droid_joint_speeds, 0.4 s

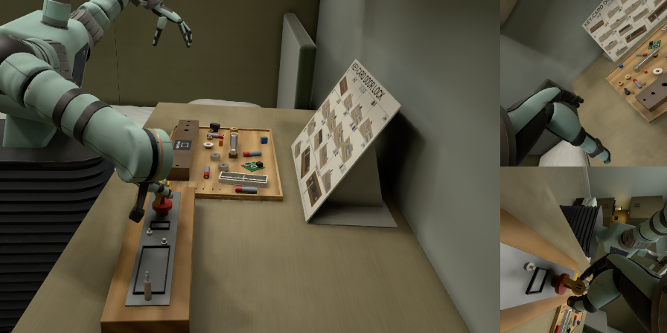R joints 115 111 -131 68 -64 130 -53, 367 -542 921, 50 50 -71, -71 70 -1, 22, tips 13 16 104, 13 63 105, 5 36 63. L joints 135 78 -76 140 129 -106 126, 383 131 1068, 0 0 -100, -100 0 0, 81, tips 13 10 103, 18 -89 104, 3 -90 105. Torso joints 152. Base. Camera 411 -1320 1327, 14 90 -41, 99 -13 5

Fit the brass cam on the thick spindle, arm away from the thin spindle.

[0.00, 0.01, 0.00, 0.01, 0.00, -0.01, 0.02, 0.84, 0.000, 0.017, 0.000, 0.000, -0.015, 0.000, 0.000, 0.000, 0.000, 0.00, 0.00, 0.00, 0.00, 0.00, 0.00, 0.00, 0.00, 0.000, 0.000, 0.000, 0.000, 0.000, 0.000, 0.000, 0.000, 0.000, 0.000, 0.000, 0.000, 0.000]
